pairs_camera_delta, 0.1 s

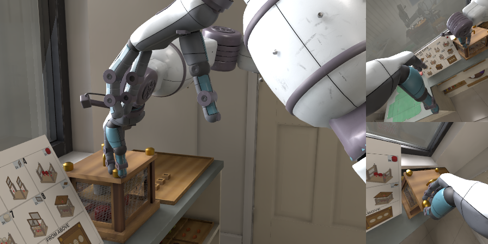R -155 111 1091, 2 98 20, -29 -18 94, 16, tips 15 40 152, 35 78 155, 8 76 154. L -26 -21 678, 0 98 22, 94 7 -32, 119, tips 21 14 152, 30 -130 154, 6 -130 154. Base. Camera 543, 0 -97 -23

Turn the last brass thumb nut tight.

R: position x=-1 y=+0 z=+0 rotation rx=+0.0 ry=+0.3 rz=+0.0 grip=+2 thumb thumb_x=+0 thumb_y=-2 thumb_z=+0 index index_x=-1 index_y=+1 index_z=+0 middle middle_x=+0 middle_y=+2 middle_z=+0 | L: position x=+0 y=+0 z=+0 | base forward=+0 left=+0 turn_left=+0.0
